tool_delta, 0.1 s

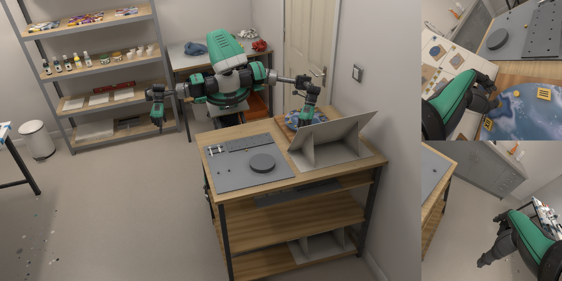R -410 1069 1650, 0 100 0, -14 0 -99, 70, tips 15 -12 123, 16 102 125, 6 44 74, -10 40 66, -22 39 60. L 395 1159 1624, 1 100 1, 55 -1 84, 19, tips 15 -30 125, 23 -65 125, 6 -64 125, -10 -40 66, -22 -39 60. Base. Camera 1246, -7 59 81, 99 12 0

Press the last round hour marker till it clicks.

R502502500500500500499t500500500i500503499m500500500r500500500l500500500 L498500514500501500505t500505501i500500499m500500500r500500499l500500500 B500500500
